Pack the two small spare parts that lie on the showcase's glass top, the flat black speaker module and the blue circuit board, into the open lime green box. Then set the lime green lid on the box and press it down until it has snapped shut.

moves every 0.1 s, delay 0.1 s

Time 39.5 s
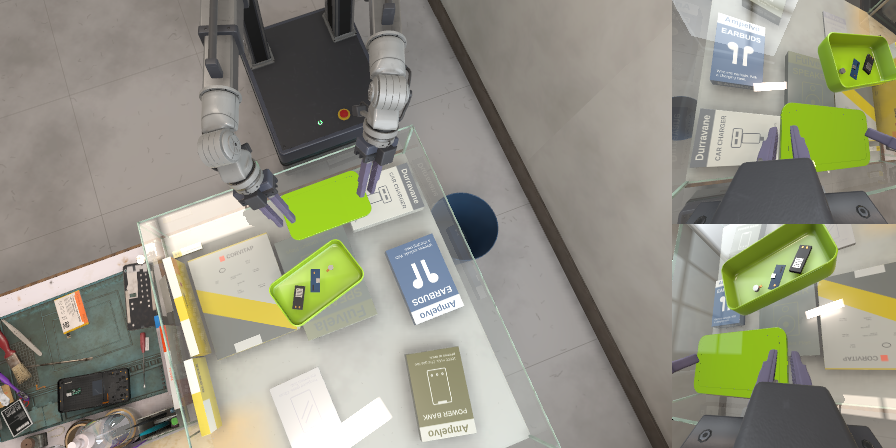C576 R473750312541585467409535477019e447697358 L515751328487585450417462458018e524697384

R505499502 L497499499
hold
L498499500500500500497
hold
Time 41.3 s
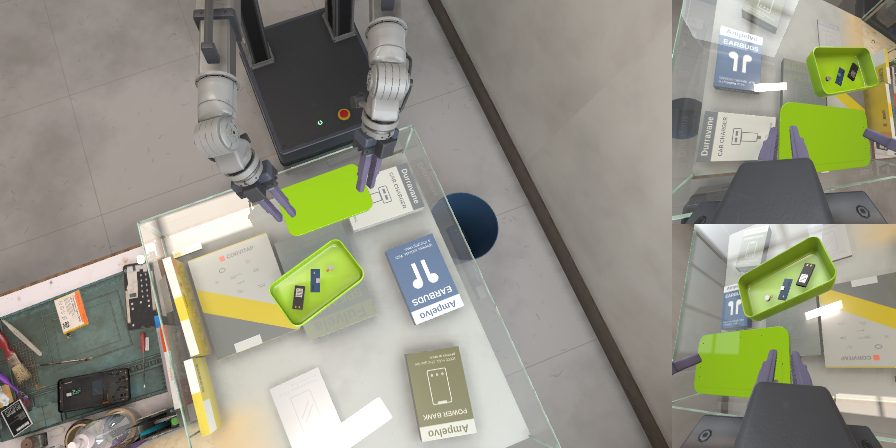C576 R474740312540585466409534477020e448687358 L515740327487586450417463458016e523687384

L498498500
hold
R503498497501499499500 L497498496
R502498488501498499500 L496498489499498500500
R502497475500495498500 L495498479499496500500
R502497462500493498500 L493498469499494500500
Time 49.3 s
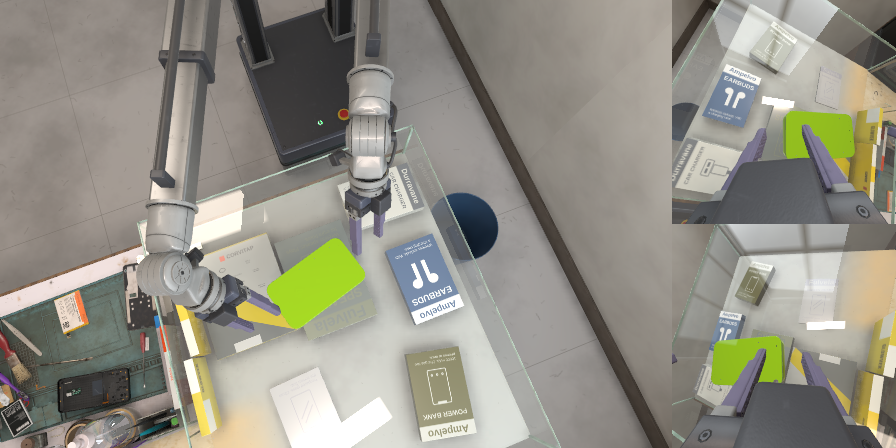C576 R465726257547586477418532453057e438672297 L516726295504586449430466437056e514672351

hold
hold
hold
hold
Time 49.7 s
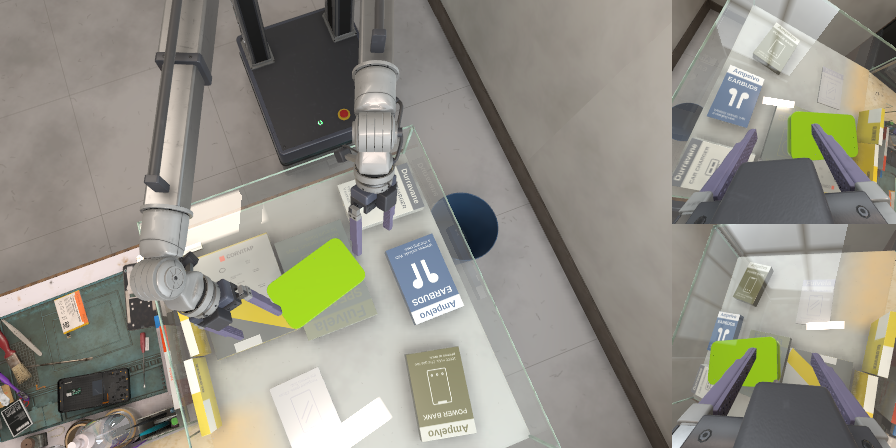C576 R464726256547585477418532453080e436672296 L517726296504586449430466437079e516672353

hold
hold
hold
hold
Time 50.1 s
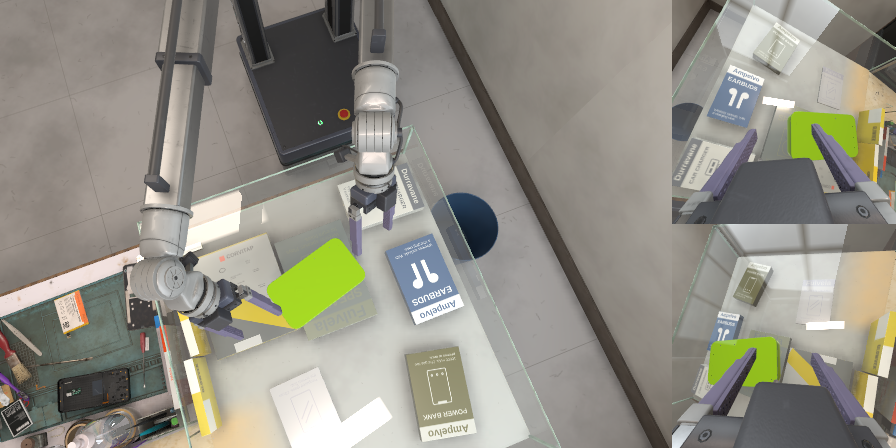C576 R464726256547586477418532453080e436672296 L517726296504586449430466437079e516672353

hold
hold
hold
hold
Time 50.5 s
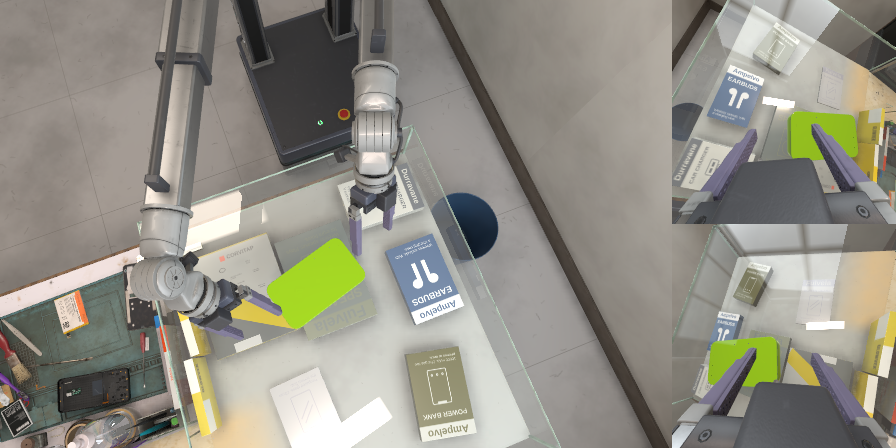C576 R464726256547586477418532453080e436672296 L517726296504586449430466437079e516672353

done
